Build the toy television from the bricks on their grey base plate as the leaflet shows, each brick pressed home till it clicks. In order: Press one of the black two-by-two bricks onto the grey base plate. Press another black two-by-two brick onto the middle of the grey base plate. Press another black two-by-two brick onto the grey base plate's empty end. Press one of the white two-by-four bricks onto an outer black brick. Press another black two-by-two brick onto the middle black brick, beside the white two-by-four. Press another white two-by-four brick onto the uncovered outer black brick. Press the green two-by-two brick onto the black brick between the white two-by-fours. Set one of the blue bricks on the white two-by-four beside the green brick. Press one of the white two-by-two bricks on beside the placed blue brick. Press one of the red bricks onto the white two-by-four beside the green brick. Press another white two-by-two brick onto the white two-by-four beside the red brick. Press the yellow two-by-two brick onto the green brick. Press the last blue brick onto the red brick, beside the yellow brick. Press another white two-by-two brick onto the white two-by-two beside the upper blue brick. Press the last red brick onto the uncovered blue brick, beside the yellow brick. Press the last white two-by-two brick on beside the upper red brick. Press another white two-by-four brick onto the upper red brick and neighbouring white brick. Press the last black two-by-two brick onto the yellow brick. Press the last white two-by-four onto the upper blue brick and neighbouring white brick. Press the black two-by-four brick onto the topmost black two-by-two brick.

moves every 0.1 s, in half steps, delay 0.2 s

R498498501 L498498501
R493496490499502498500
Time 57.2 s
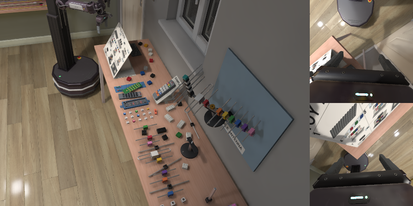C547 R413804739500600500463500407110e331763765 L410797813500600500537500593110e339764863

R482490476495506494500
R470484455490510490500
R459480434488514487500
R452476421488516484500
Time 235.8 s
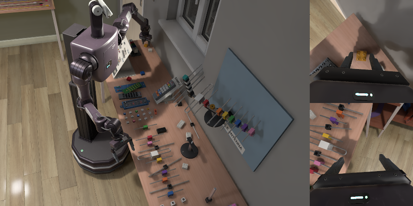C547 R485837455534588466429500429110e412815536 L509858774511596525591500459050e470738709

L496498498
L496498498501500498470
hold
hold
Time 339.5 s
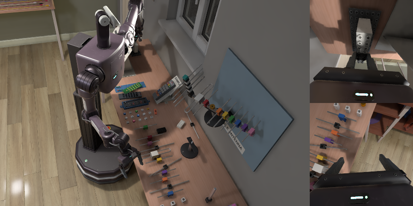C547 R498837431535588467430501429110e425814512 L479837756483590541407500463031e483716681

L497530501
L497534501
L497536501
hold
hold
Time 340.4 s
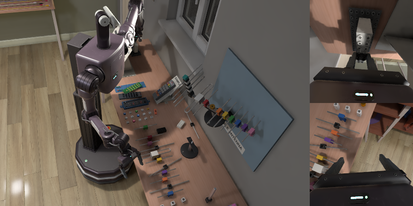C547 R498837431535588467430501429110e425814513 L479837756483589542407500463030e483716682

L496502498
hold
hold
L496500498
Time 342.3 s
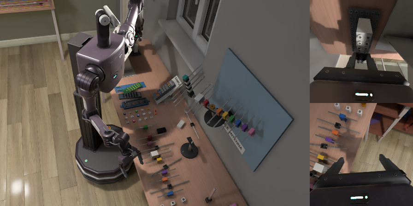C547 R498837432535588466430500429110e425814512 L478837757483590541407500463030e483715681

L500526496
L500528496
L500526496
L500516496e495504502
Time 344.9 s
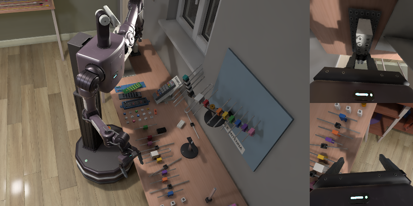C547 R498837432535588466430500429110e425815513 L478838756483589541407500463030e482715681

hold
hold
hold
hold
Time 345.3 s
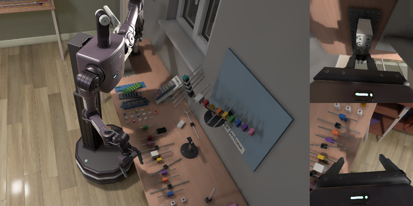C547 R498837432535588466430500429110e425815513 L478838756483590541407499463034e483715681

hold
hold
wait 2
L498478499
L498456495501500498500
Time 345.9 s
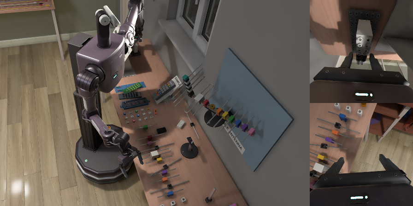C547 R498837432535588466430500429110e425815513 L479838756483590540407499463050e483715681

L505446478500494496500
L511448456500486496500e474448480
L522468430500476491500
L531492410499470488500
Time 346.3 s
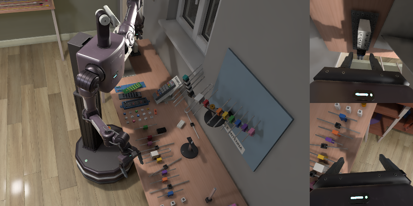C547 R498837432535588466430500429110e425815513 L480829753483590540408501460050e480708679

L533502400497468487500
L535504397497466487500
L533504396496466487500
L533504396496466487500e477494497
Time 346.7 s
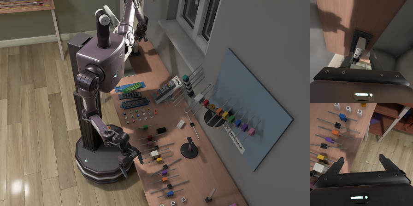C547 R499837432535588466430500429110e425814512 L487827733483592535420508440050e475700675

L535504397496466487500
L535504397494466486500
L534504398491466486500
L535504397491468486500
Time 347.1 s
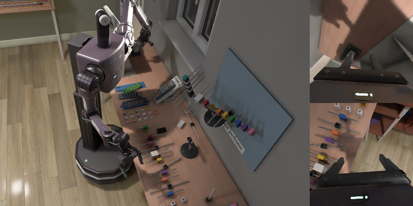C547 R498837432535588466430500429110e425815513 L495828709484595528440513421050e471698674

L536504395491468486500e490516511
L536504395491466486500e491522513
L535504397489466486500
L535504397489468486500
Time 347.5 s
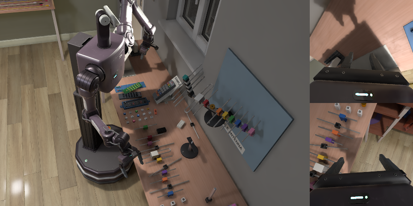C547 R498837432535588466430500429110e425814512 L504829686488598518463513408050e469700675

L535504397490470488500
L536502395489472490500
L535502397492474494500
L534502398496476495500
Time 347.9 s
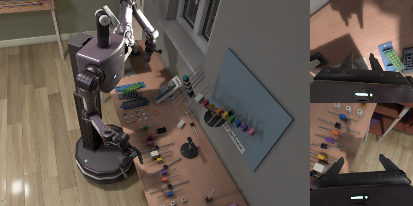C547 R498837432535588466430500429110e425815513 L512830663494599509488508401050e470705678

L534502398496478495500
L532502397495478497500
L532502397495478497500
L532502397496478495500
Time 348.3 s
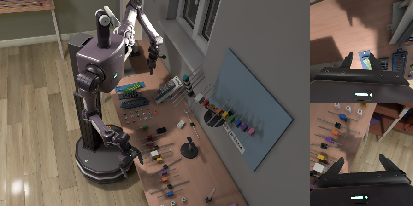C547 R499837432535588466430500429110e425815513 L520831640497600504506504400050e480717682

L534502398497478496500
L532502402497480496500
L524500427497484496500
L514500455501488498500
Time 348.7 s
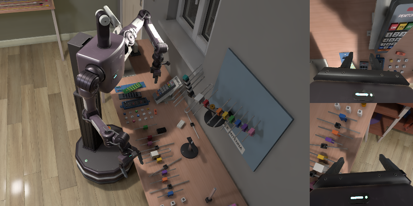C547 R498837432535588466430500429110e425815513 L528832617499600500523501403050e498737681

L508500471503490499500e538528474
L508500471501490498500e537506476
L510500471501490498500e539496473
L510500467503488499500e546494467
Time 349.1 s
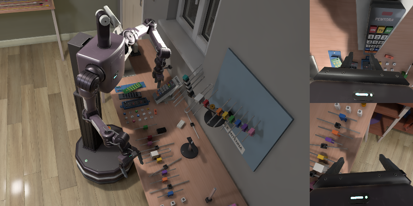C547 R498837432535588466430500429110e425815513 L532832607500600501532501405050e509749675

L519500449505482498500e568496443
L528500431509476496500e588490417
L536504422510472494500e590482400
L540506417508472493500e578480392
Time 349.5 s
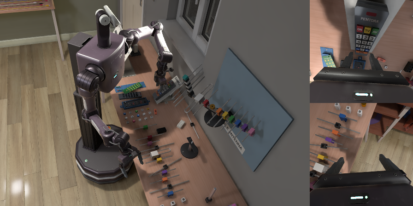C547 R498837432535588466430500429110e425814513 L536832597501600504543503410050e520748666

L544510415506474492500e566474390
L548514415506478492500e555468384
L555516416506480492500e541460377
L559518416505480491500e528464375
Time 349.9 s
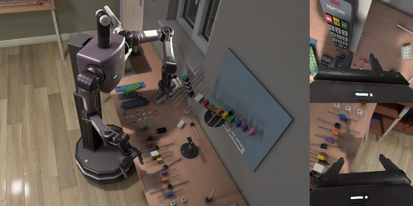C547 R499837432535588466430500429110e425814513 L546835579505599511561506421050e538743643

Re503502499 L563520417503482490500e515476379
L562520419505482491500e506500384
L561520417505482489500
L557524419504482488500
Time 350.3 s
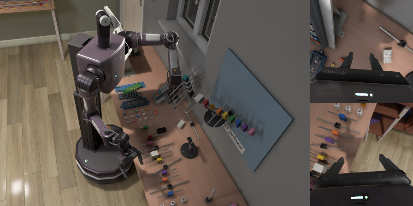C547 R498837431535588466430500429110e426815513 L560839560509598517572505431050e545736616

L554528425503484490500
L549534435505486491500
L532536460502490492500
L510536485
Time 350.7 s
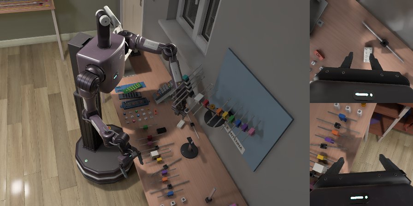C547 R498837431535588466430500429110e425814513 L574845542514597522581502442050e542742591

L501526503
hold
hold
hold
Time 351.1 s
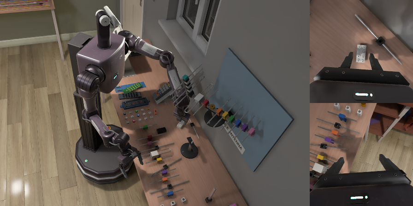C547 R498837431535588466430500429110e425814513 L577851538516596523583500445050e538749581

hold
hold
hold
L499498506
hold
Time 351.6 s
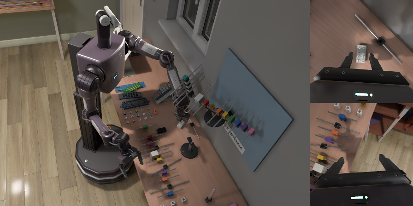C547 R498837431535588466430500429110e425814513 L577852538516596523583500444050e538749581

hold
hold
L500514504
L502530505500502500500
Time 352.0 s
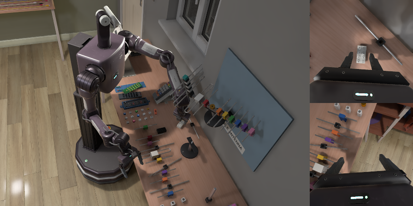C547 R498837431535588466430500429110e425814513 L577851539516596523583500444050e538749581

L500532504
L499526502
L497514501
L496504503
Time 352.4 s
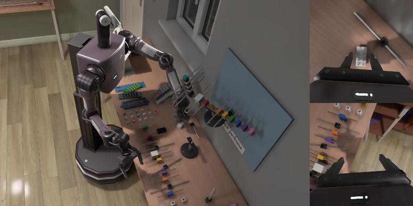C547 R498837431535588466430500429110e425814513 L577857539516596523583500444050e537752580

hold
L498498504500500500470
hold
hold
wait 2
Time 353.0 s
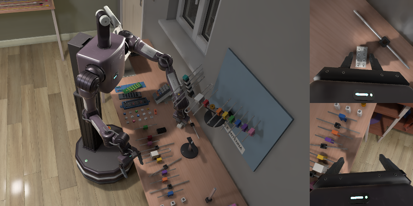C547 R498837431535588466430500429110e425814513 L577859539516596523583500444050e536754579

hold
hold
hold
hold
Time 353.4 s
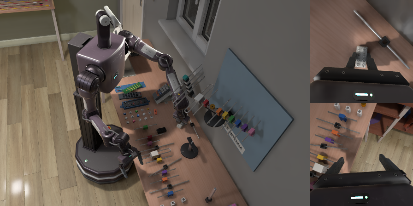C547 R498837431535588466430500429110e425814513 L577859539516596523583500444030e536754579

hold
L499478502
L497456505
L483438520497496501500e525452540
L466432539492490503500
L449442559487486503500
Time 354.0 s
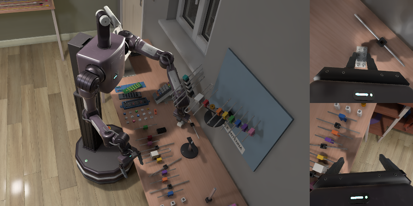C547 R498837431535588466430500429110e425814513 L577853540516596523583500444030e537751581

L437456571487482504500
L430462574486482506500
L430464574485482508500e501474617
L430464574485480508500e490462612
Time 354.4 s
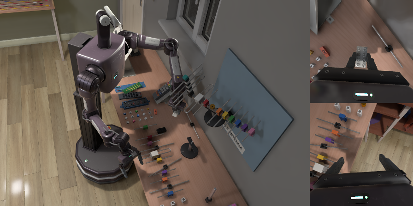C547 R498837432535588466430500429110e425814513 L565841553512598515589496454030e544741603

Re498502495 L429464576485480508500e480468609
L429466576485482508500
L431466577486482509500
L437472583489482508500
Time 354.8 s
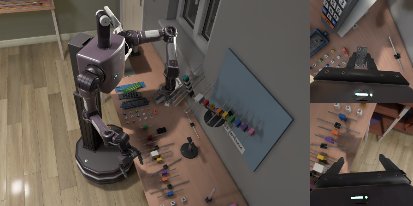C547 R498837431535588466430500429110e426815513 L550833569506600504594496467030e542734630

L446478587490486506500
L454488593493488505500
L459496598496492503500
L464500601497494501500
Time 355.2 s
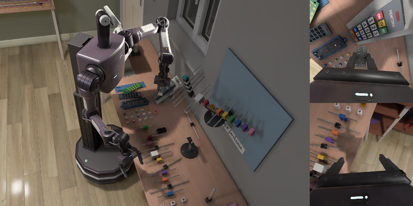C547 R498837432535588466430500429110e425814513 L537827588501600495598498479030e529734657

L468502601497492501500
L470504602501492503500
L468504601503492504500
L466504602504490505500e383508535
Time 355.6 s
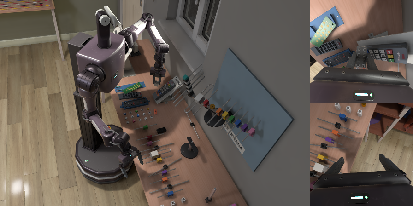C547 R498837432535588466430500429110e425814513 L529827610500600492599499485030e504740678

L464504601504490505500e392488521
Re497500496 L464500601505492503500e402466511
L466500602506492501500e409448503
L461498602508490502500e425438493
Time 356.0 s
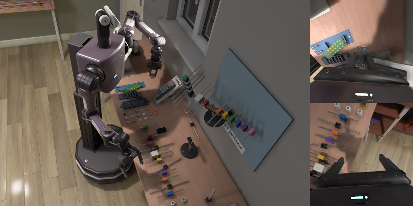C547 R498837432535588466430500429110e425815513 L522829633497600494600503492030e477742686

L460496599508490502500e435432487
L462496600508490502500e438446484
L461496602509490500500
L458496600509490500500
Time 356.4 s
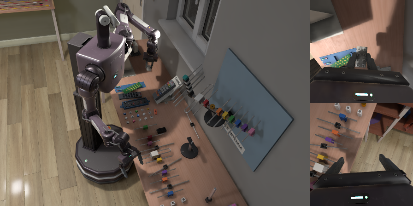C547 R498837432535588466430500429110e425815513 L514828656496600500600504499030e459729685

L456494599508490502500
L458494600508490502500e462484483
L459496598509490500500e465492484
L459496598509490500500
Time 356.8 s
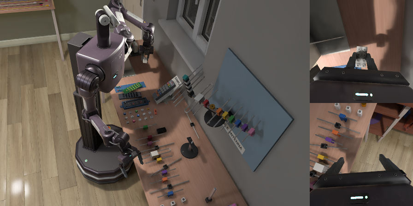C547 R498837432535588466430500429110e425814513 L505827679494600505600505507030e447722681

L459494598509490500500
L459494598509490500500
L458494600509490500500
L458494600509490500500e498502499
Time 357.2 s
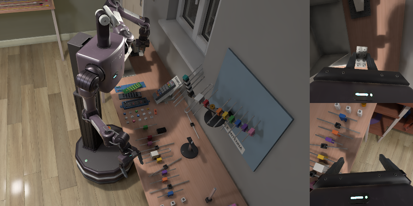C547 R498837432535588466430500429110e425814513 L496827701493599511599505515030e441719678

L459494598509490500500e501506503
L459494598507490499500e508508506
L459494598507490499500
L459494598509490500500
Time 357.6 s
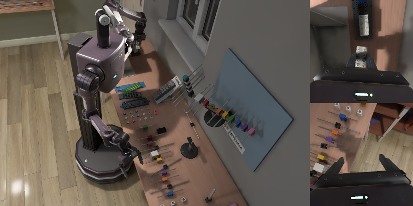C547 R498837432535588466430500429110e425814513 L487826724492598516597504523030e440719677

L460494599509490500500
L459494598509490500500
L460496596509490500500
L461500593509490500500
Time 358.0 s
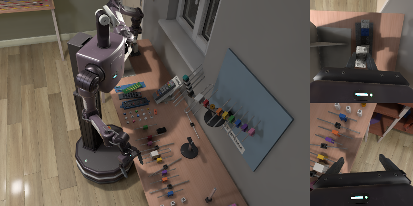C547 R498837432535588466430500429110e425814513 L478825747491597521595502531030e444721680

L467508582507492499500
L481520551505496498500e520548513
L493528519e510538507
L496520500e507516504
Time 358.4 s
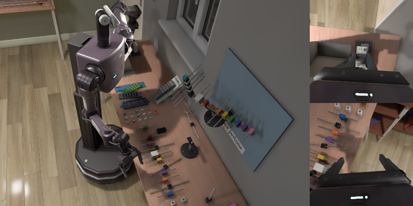C547 R498837432535588466430500429110e425814513 L471826766490596525593500537030e453727684

Le504506502
hold
hold
hold
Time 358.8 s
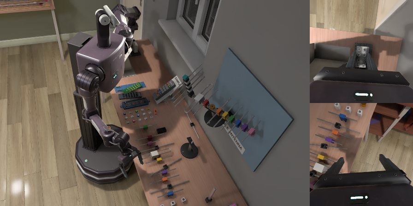C547 R498837432535588466430500429110e425814513 L470830767490596526593500537030e454732685

hold
L499498497
L499498493
hold
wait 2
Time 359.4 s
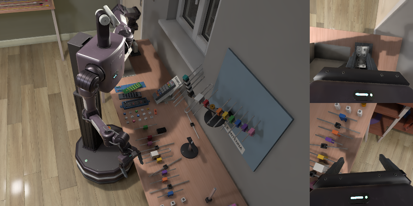C547 R498837432535588466430500429110e425815513 L470830766490596526593500537030e454731684

hold
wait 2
L509504509
L519510516
L517518511
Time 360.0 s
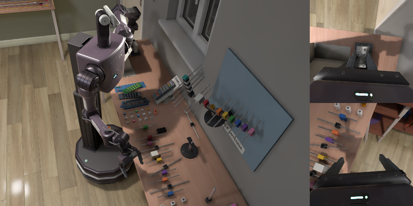C547 R498837432535588466430500429110e425815513 L470830766490596526593500537030e453731684

L506522501
L498518495
L497514492
L498510495
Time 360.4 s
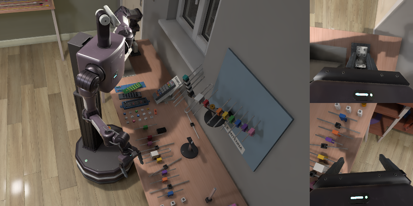C547 R499837432535588466430500429110e425815513 L474835769490596526593500537030e459736686

L499508497
hold
hold
hold
